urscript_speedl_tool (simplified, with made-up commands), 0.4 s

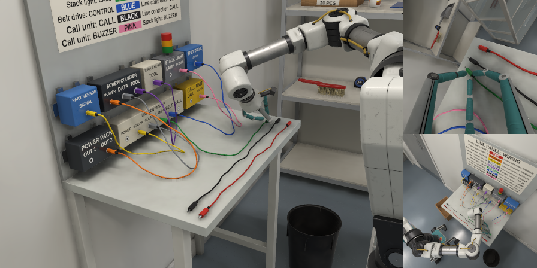R 216 554 1369, 42 64 64, -35 77 -54, 17, tips 0 -15 200, 13 7 199, -13 7 199. Base. Camera 584, -2 41 91, 100 4 0

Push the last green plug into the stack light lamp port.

speedl(in_tool([-0.004, 0.019, 0.043, 0.00, 0.00, 0.00]), a=5)
rq_move(230)
set_thumb([0.000, 0.000, 0.000])
set_index([0.000, 0.000, 0.000])
set_middle([0.000, 0.000, 0.000])
set_base([0.000, 0.000, 0.000])
